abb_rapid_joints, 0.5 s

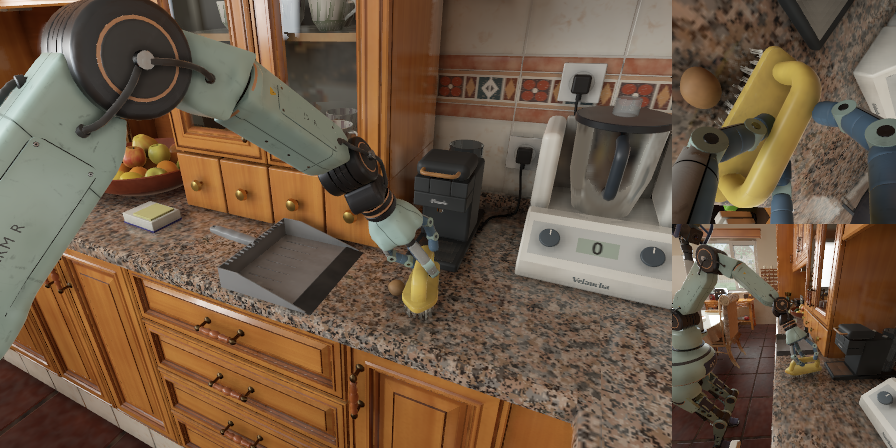R joints 16 32 89 -37 24 90, 620 -253 987, 42 -40 -81, 14 -86 50, 39, tips 0 -16 149, 31 16 148, -28 13 146. Torso joints 271. Camera -37 -436 1418, 77 43 -46, 47 -88 -4
MoveAbsJ [16.2,32.1,88.8,-36.7,23.6,90.3], vmax, fine, tool0;
g_MoveTo 38.5;
Set_thumb [0.0,-15.9,148.7];
Set_index [31.2,15.9,147.6];
Set_middle [-27.8,13.3,145.7];
Set_torso [270.9];

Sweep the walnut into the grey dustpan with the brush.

MoveAbsJ [11.1,30.0,92.8,-44.6,27.6,106.8], vmax, fine, tool0;
g_MoveTo 23.3;
Set_thumb [0.0,-10.2,146.5];
Set_index [31.5,12.0,147.2];
Set_middle [-27.5,10.3,145.1];
